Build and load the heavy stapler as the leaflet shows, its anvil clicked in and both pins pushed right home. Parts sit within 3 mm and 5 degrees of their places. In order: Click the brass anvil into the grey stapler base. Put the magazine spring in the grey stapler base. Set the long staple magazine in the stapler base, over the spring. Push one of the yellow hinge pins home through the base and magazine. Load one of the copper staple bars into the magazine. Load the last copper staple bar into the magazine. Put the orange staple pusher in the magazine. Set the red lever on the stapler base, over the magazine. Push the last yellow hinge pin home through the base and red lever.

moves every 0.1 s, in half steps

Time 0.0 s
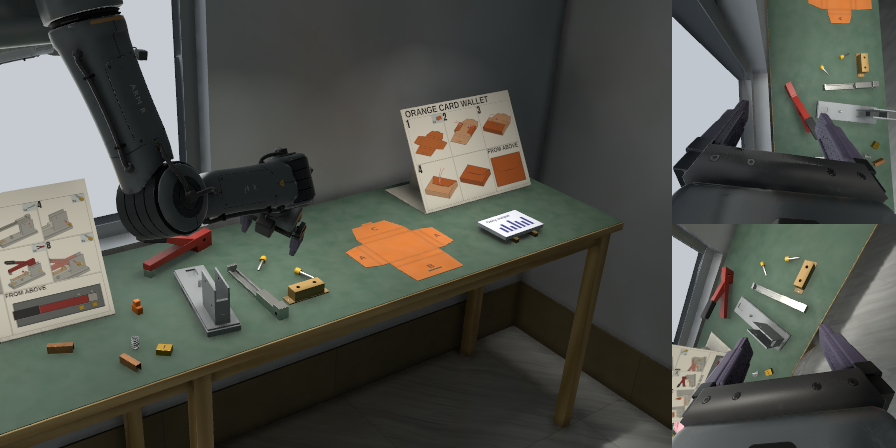C527 R475687591490582557591531472094e447620485 L395668688547586519537501407094e311614620

R500500500500500500460 L500500500500500500460
R501498494497512501460 L499486497499492502460
R504496486492532502460 L497464494498480503460
R503494474487552506500 L492466482495456509500
R506490466485570510460e435512476 L489486471489426515460e536526463
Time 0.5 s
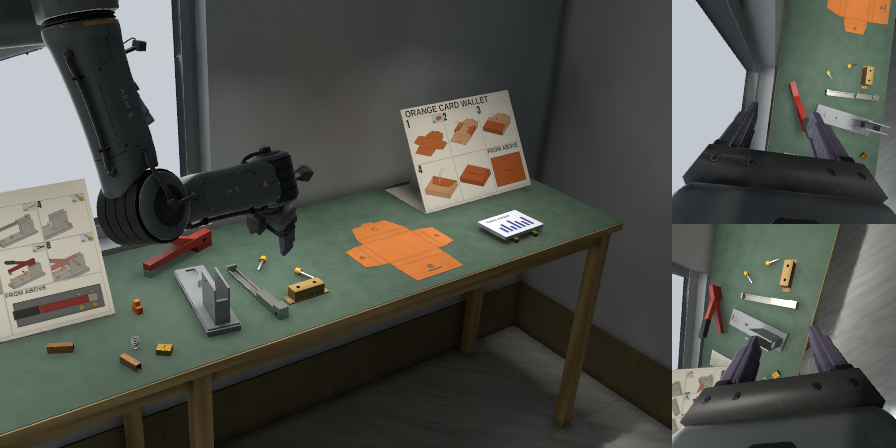C527 R475686587503586552577531445061e441621481 L393662686536589527559501420062e311614619

R507490465488564509474e438512483 L490500469488426512472e552532463
R505494475492546507500 L493500480492448507500e547524474
R501496487494532506500 L494500487493464505500
R500496488496528507500 L496502486494470503500
R504496486497526505500 L496502486494470503500e584530456
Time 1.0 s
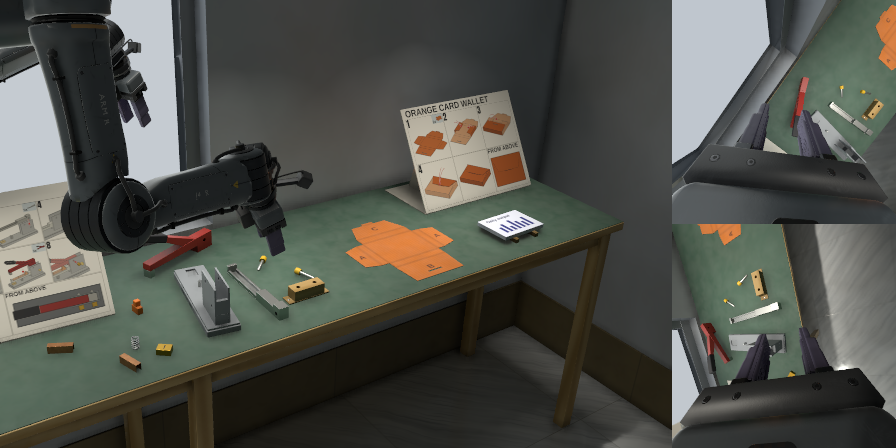C527 R476685581515589542547531418042e430623479 L391662680518593532588500453042e323621611

R502496485495526504500 L494502487493470505500e621534427
R503494479495540509500 L497504477489454503500e621522411
R501490470495562516500 L492506463484428504500e584506415
R497488461495578520500 L486506452479412504500e556498436
R498486460498582520500 L488502449478406499500e542494452
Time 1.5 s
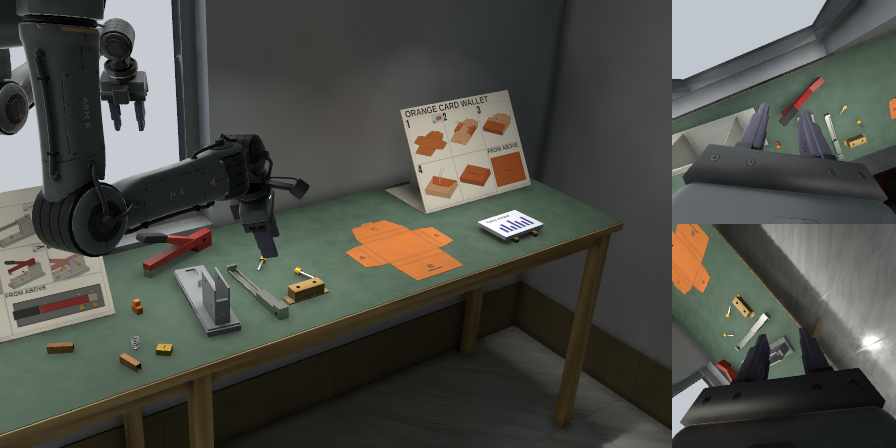C527 R477682573522594528494530405042e421624479 L389663671498597523599499513042e350625591

R501486459502584520500 L493502452480406495500e513494461
R501488459504584521500 L494504450480406491500e488496465
R497488461506582522500 L493504452484406488500e469496466
R498486464507582520500 L498502452486406485500e459492467
R497486461510584519500 L498502455489406482500e449490464
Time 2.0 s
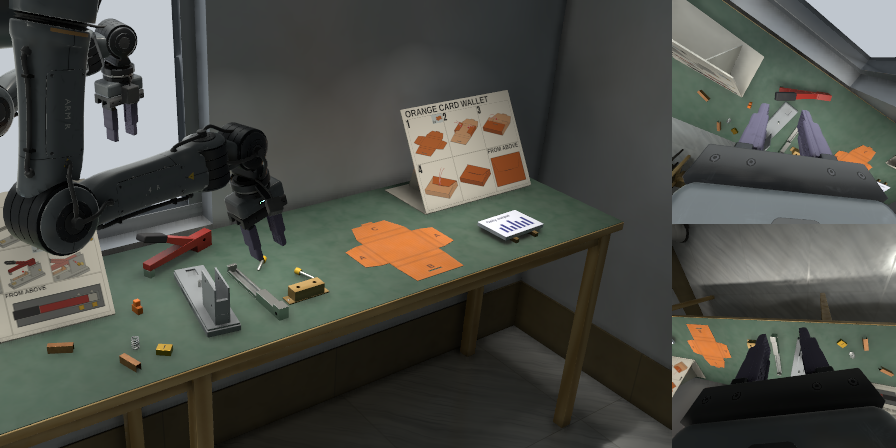C527 R476678562519597516422525443042e411624481 L388664658499600503550498587042e347623580

R498486464512584519500 L500502456493406480500e445486463
R498488464515584518500 L499502458497406477500e439482462
R501486466518584513500 L500502461501406478500e437478461
R500486465520584509500 L498502464505406480500e436474463
R501486466522584506500 L498500464507406481500e430470466
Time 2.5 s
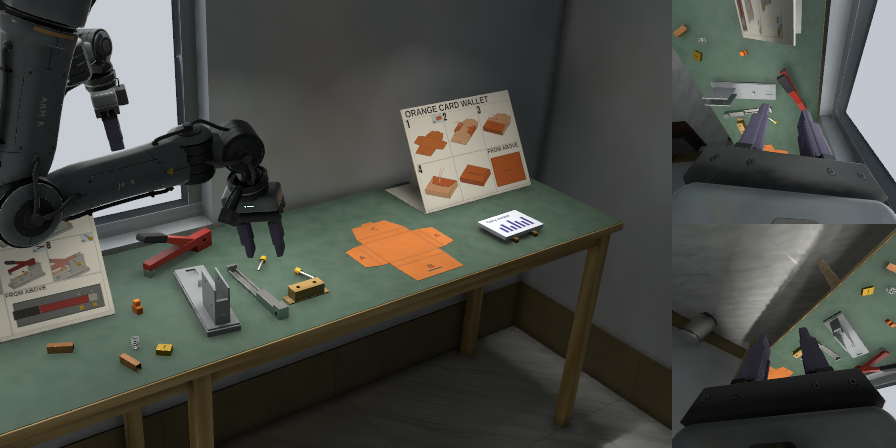C527 R476674552520596518404515522042e399622484 L388664647516598510462497592042e330618570

R501488470520572502500 L497500470509418484500e422470487
R501490478514552499500 L496500479509440489500e416478525
R504492486510538499500 L499498486507456492500e410482563
R503494488508534498500 L501498487507462492500e406482610
R502494489508530498500 L500500488506466494500e419482643
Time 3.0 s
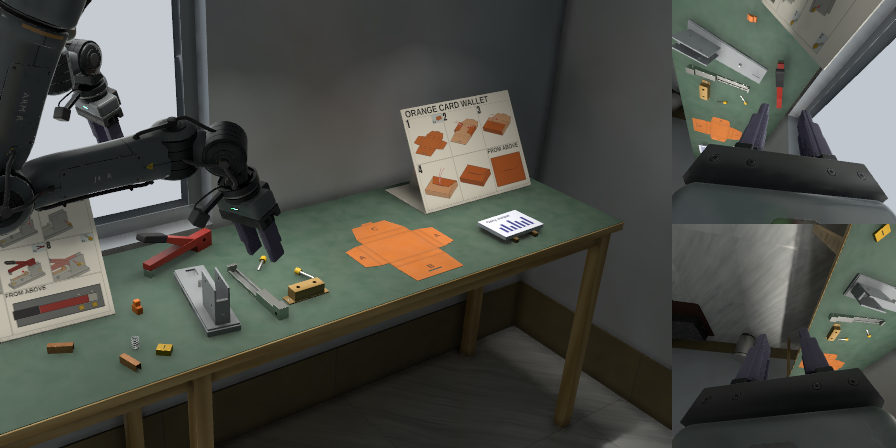C527 R476672546529594519424510564042e389620486 L387664641516595526421496561042e305612582

R502496489505524499500 L502500489505472496500e447480666
R502498492504518498500 L499500495504480498500e474478647
L497500498
R499500497500502500500
hold
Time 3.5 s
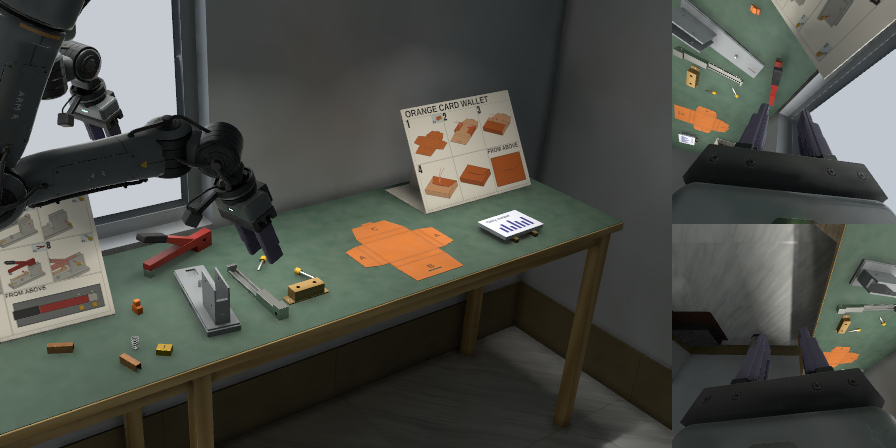C527 R477671545532593518432509573042e386619487 L387664640514594530414497551042e297608610

L500500500500500500500
hold
L500500500
B500499501
B502497505
B505494512
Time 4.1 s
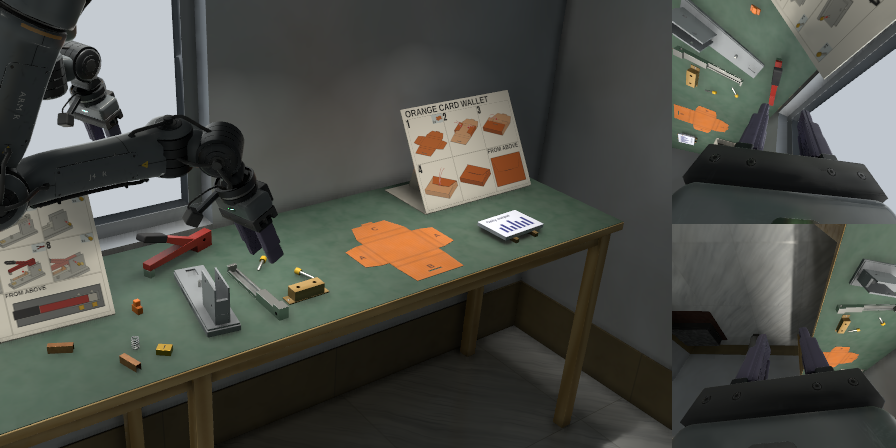C527 R477671545532593519431509572042e387619487 L387664640514594530414496551042e298608609

B508490518
B511487524
B514484531
B516480537
B519477543
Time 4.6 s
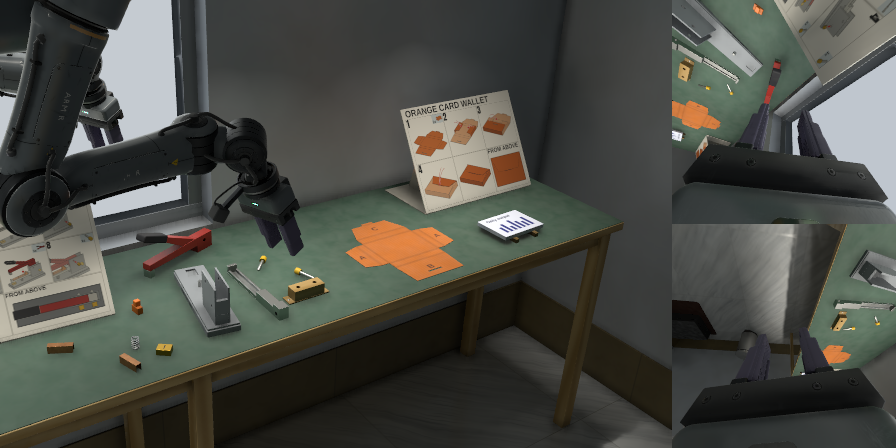C527 R486671554530593522424509564042e403619486 L386664638511594531409496542042e301608598

R501500498 B521475548
B523473553
B526470558
B528468562
B530465566
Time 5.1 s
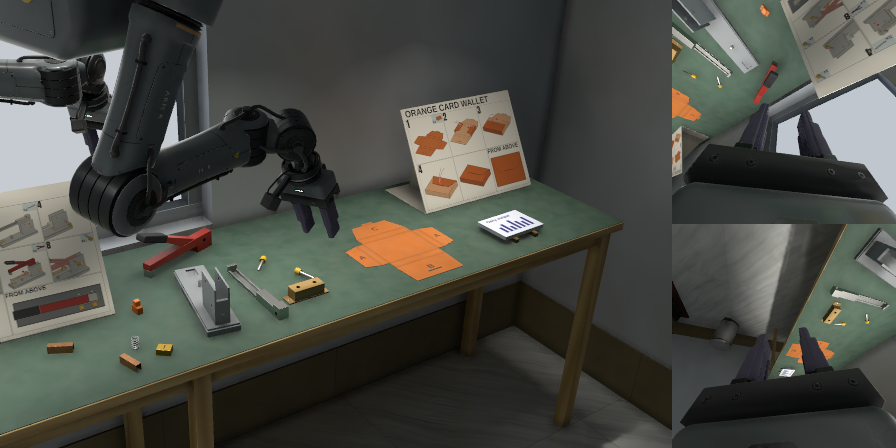C527 R502671572524593527412509547042e435619489 L386664634504594533402497522042e311608576

B532464570
B534462574
B535461577
B536460578
B537459580
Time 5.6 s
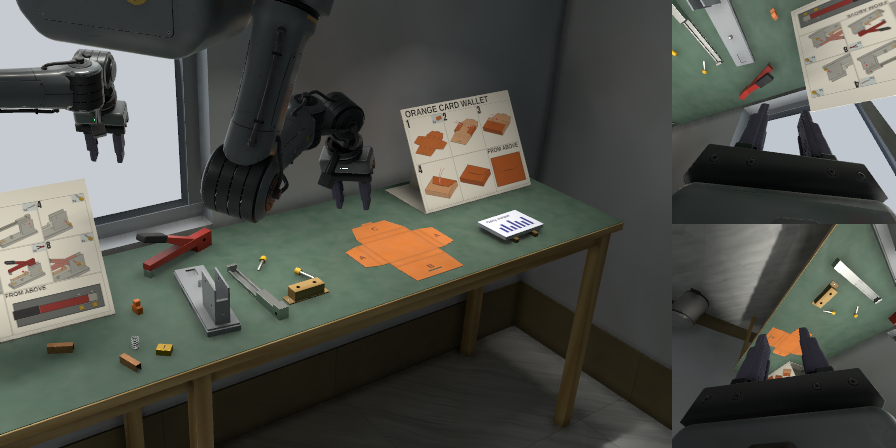C527 R516671602516593533402509520042e475619503 L388664628495594532400497493042e332608552

B537458582
B538458583
B538458583
B538458583
B538458582
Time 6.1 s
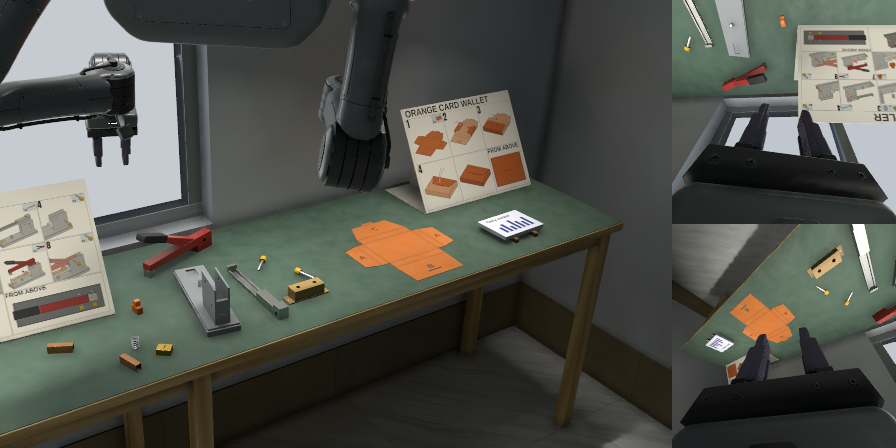C527 R521671639504593536401509488042e514619532 L391664623485594529408497462042e363608533

B537458581
B536459579
B536461578
B535462576
B533463572
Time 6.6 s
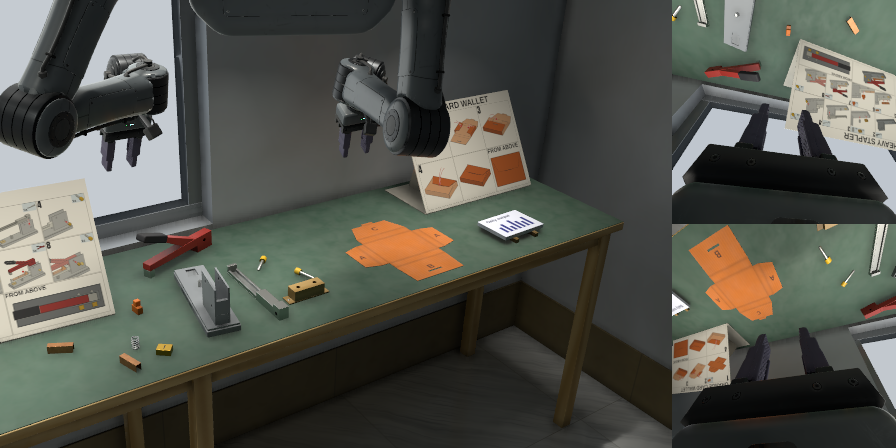C527 R515671674493593536409509459042e540619570 L396664620477594523423497436042e396608525

B531465568
B528467564
B526469560
B525471556
B523473551
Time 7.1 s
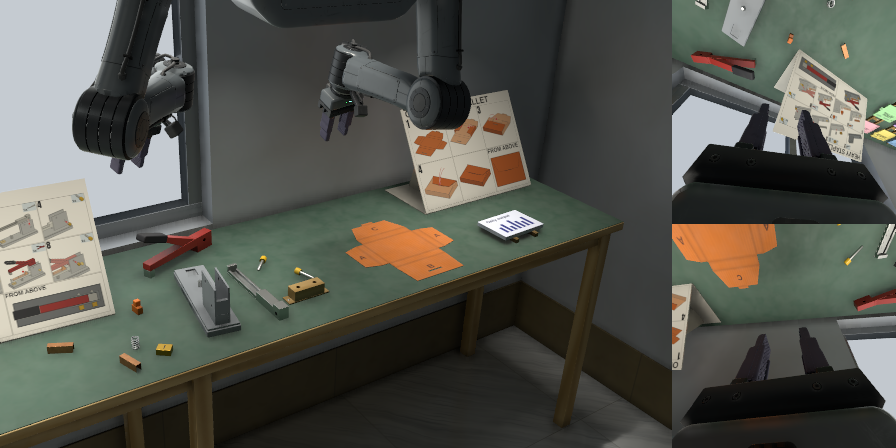C527 R503671699485593533422509438042e552619604 L400664618472594517441497419042e423608526

B520476546
B517479540
B515482534
B512485527
B509489521
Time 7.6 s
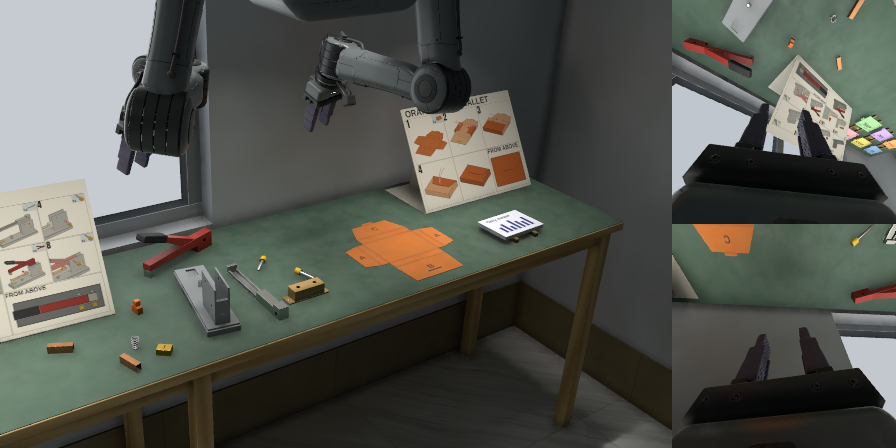C527 R492671713480593531432509428042e556619626 L403664618469594512454497411042e439608530

B506492515
B504495509
hold
hold
hold
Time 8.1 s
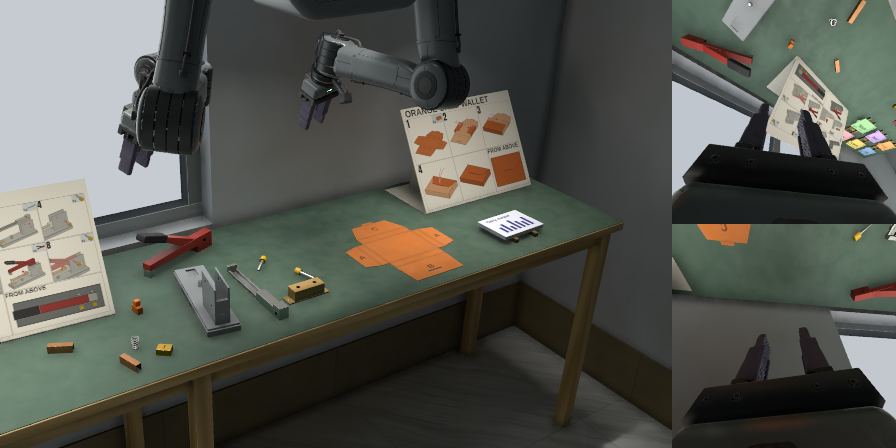C527 R490671715479593530434509425042e556619630 L403664617469594511456496410042e442608531

hold
hold
hold
R500502500 L500502500e500502500
R500514500e500514500 L500514500e500514500
R500530500e500530500 L500530500e500530500
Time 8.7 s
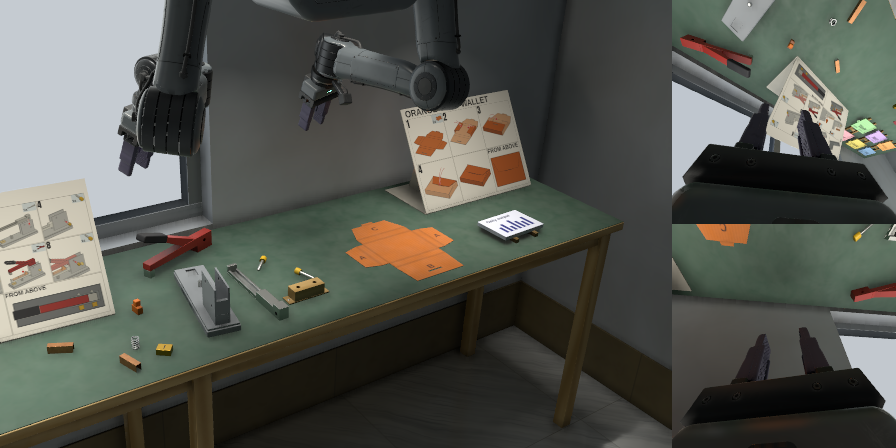C527 R490673715479593530434509425042e555620630 L403665617469594511456496410042e442609531

R500542500e498540499 L500542500e509542501
R500546500e496540495 L498546499e519546504
R502542501e500540497 L498542499e509542501
R502530501e507538507 L500530500e477532494
R500514500e507522507 L500514500e476516495
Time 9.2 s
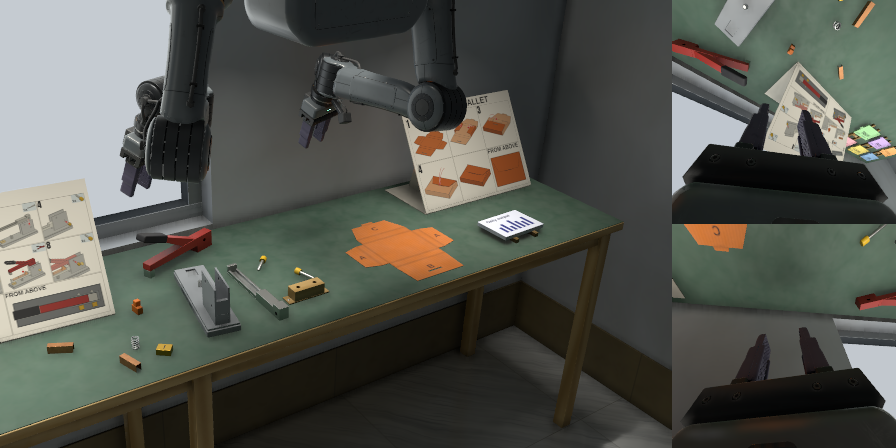C527 R490684715479593530434509425042e555631630 L404677617469594511456496410042e442620531

hold
hold
hold
hold
E501500
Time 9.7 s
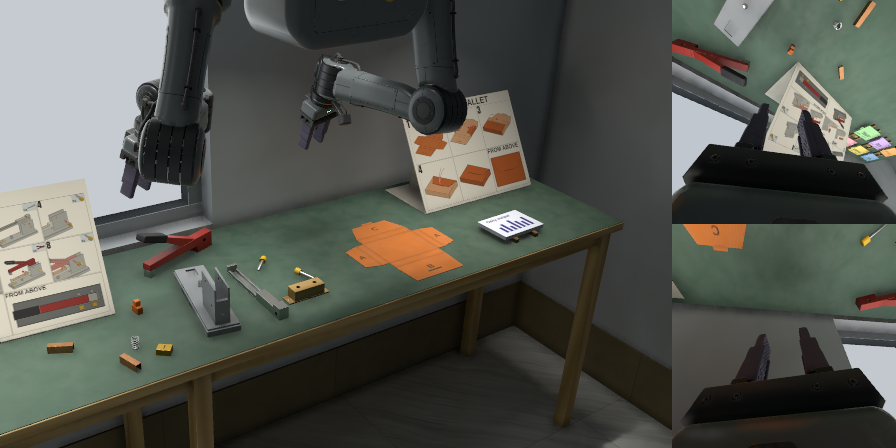C527 R490684715479593530434509425042e556632630 L403677617469594511456496410042e442620531

R500500500 E516500
E545500
E578500
E602500
E609500
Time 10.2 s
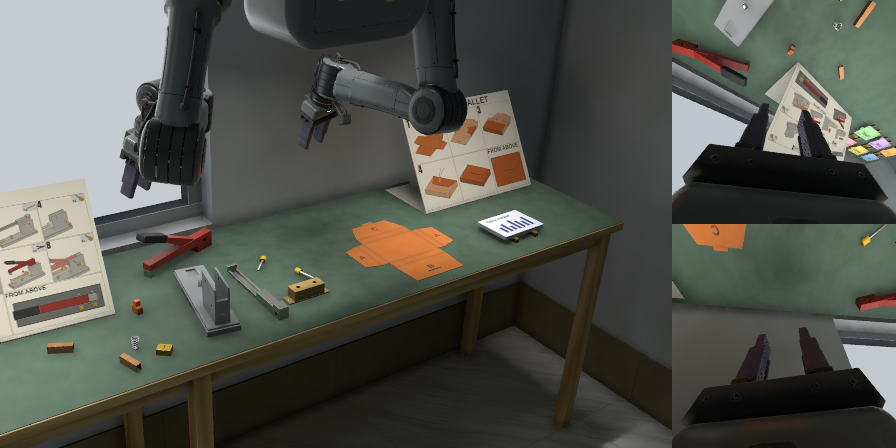C527 R490684715479593530434509425042e556632630 L403677617469594511456496410042e442620531

E594500
E563500
hold
hold
hold
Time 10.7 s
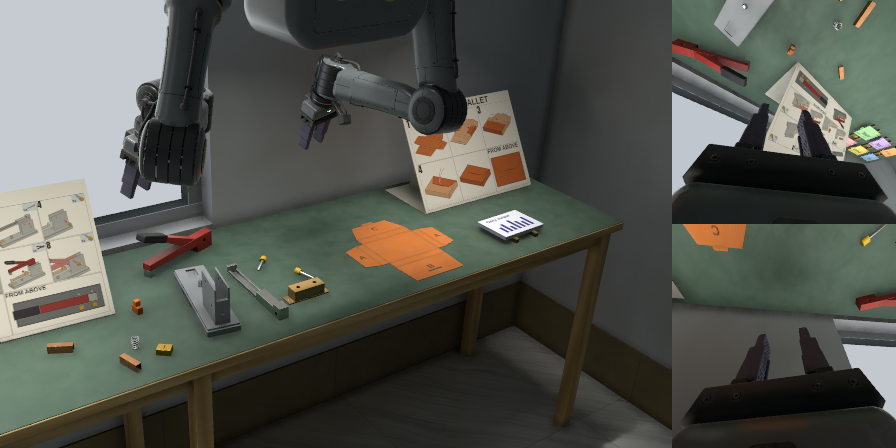C527 R490684715479593530434509425042e556632630 L403677617469594511456496410042e442620531

hold
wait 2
L506522487500496500500
L513546470500490500500e669502518
L525568451501486497500e685480520
L526582440501482497500e651466520
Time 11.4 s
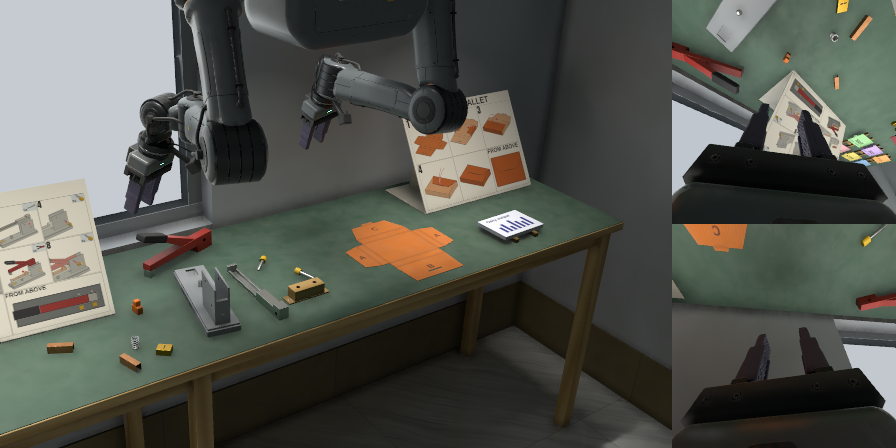C527 R491684715479593530434509425042e556632630 L406686612469595510462497408042e469620534

L528590433502480499500e608466518
L530592434502480499500e573472515
L532592434501482497500
L530592434501482497500
L528592435502480499500
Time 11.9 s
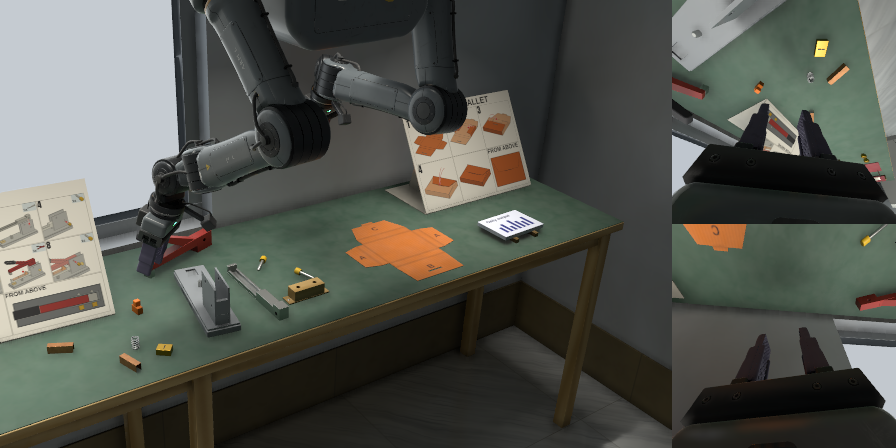C527 R490684715479593530434509425042e556632630 L414711594470595505480499402042e488613538

L529590437502480499500
L526580442501482497500
L523568452501486497500
L517552462500490500500
L510536475500492500500
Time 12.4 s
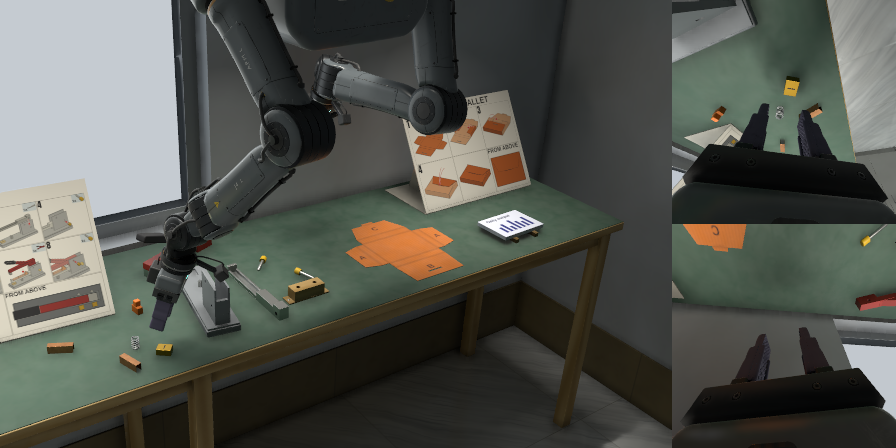C527 R490684715479593530434509425042e556632630 L421732579470595502495500400042e489615542

L506520487
hold
hold
hold
L498524501
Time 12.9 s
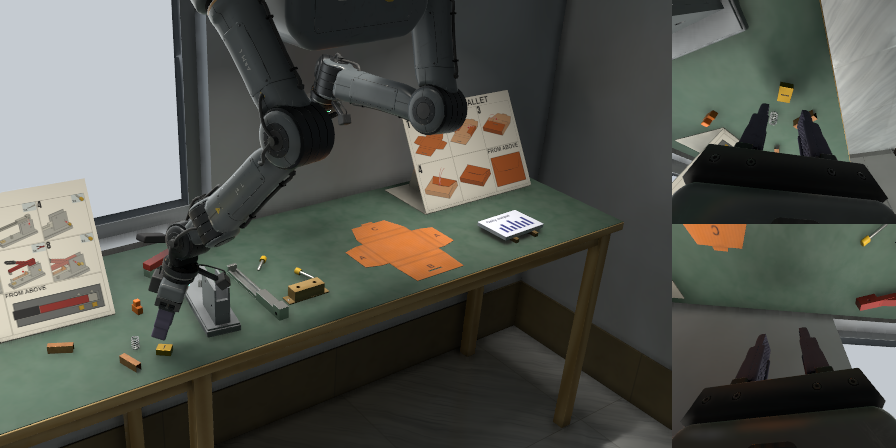C527 R490684715479593530434509425042e556632630 L421735577470596501497500400042e489616542

L498548501
L497552503
L499542503
L500524500500502500500
hold
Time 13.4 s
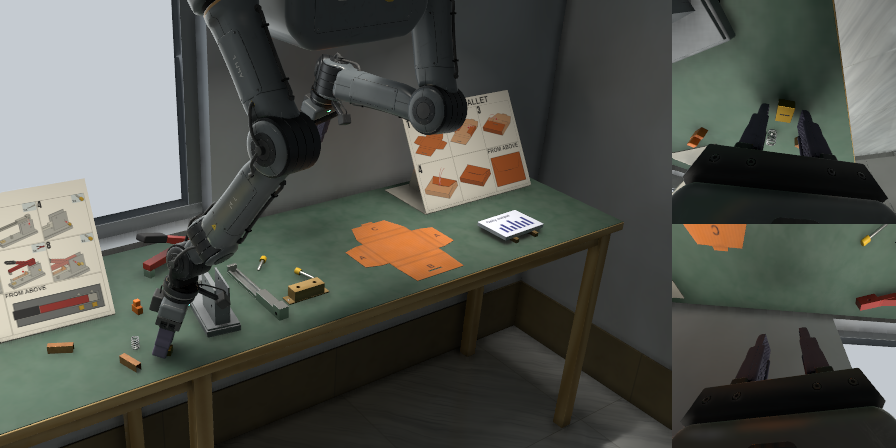C527 R490684715479593530434509425042e556632630 L421746578470596501496500400042e483621547

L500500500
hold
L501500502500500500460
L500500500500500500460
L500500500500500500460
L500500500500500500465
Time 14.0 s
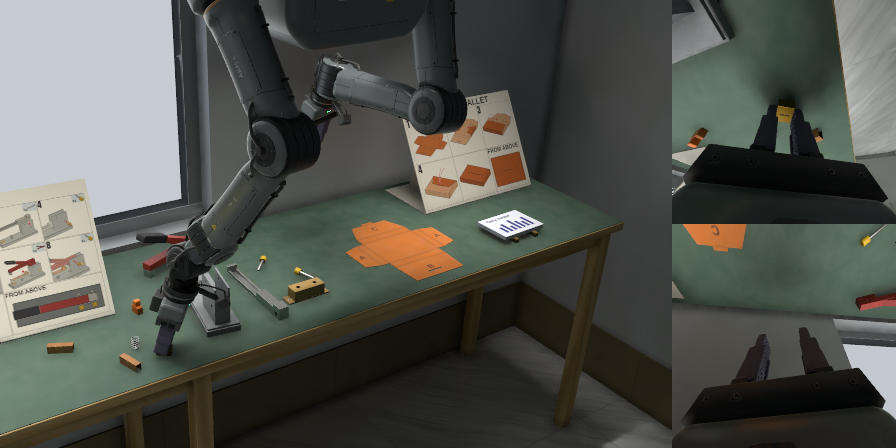C527 R490684715479593530434509425042e556632630 L421746578470596501496500400021e483621547

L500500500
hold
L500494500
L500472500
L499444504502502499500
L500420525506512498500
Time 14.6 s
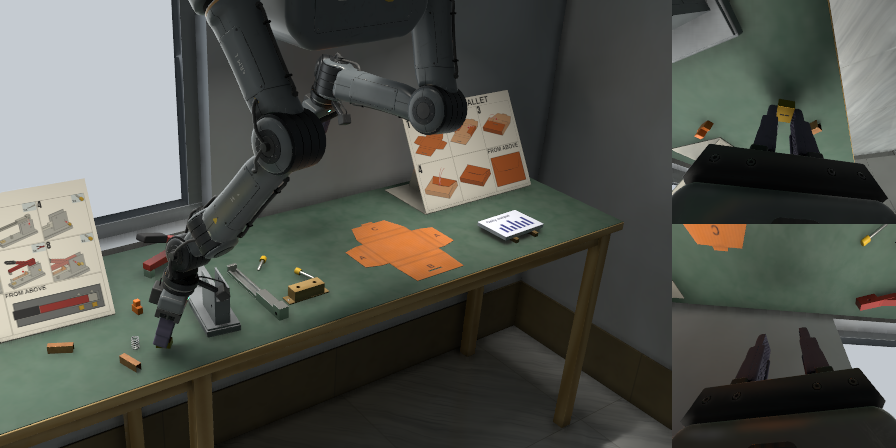C527 R490684715479593530434509425042e556632630 L421739578471596502495501400022e486618544

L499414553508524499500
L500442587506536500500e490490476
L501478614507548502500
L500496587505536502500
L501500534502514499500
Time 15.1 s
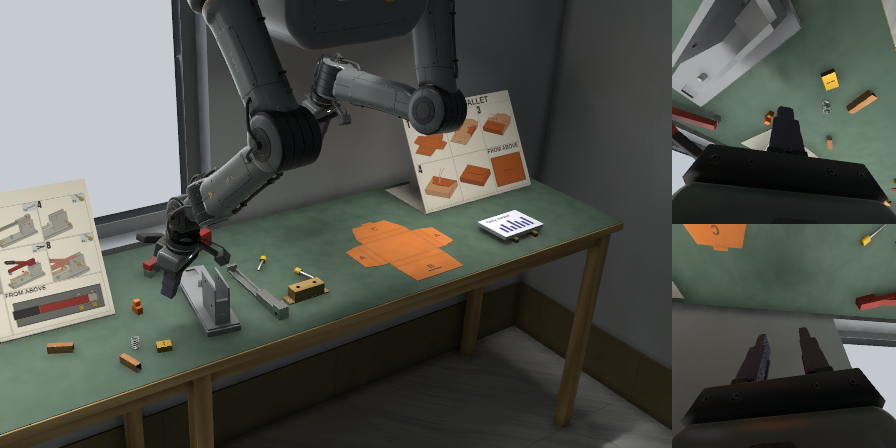C527 R490684715479593530434509425042e556632630 L421726600473595517464506407000e484617539

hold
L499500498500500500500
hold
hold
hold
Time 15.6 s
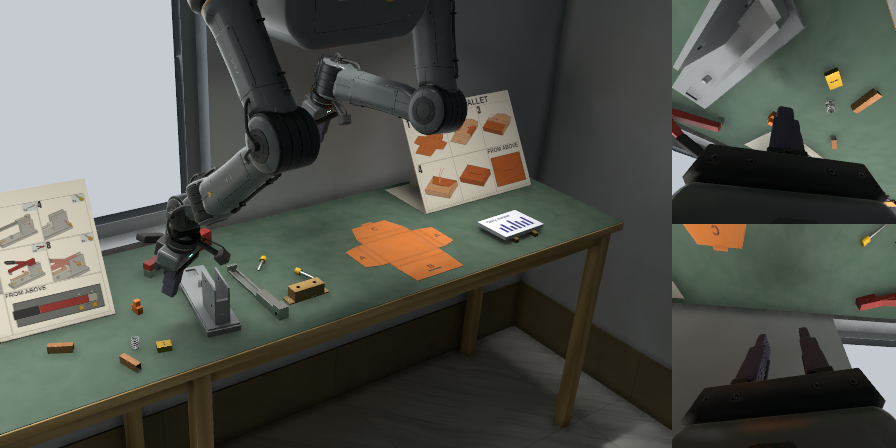C527 R490684715479593530434509425042e556632630 L421727600474595517463506407000e483617539

L499506485498520501540
L500514468496542501540
L497520450496562501540
L499524441496574501540
L499522441495572504540
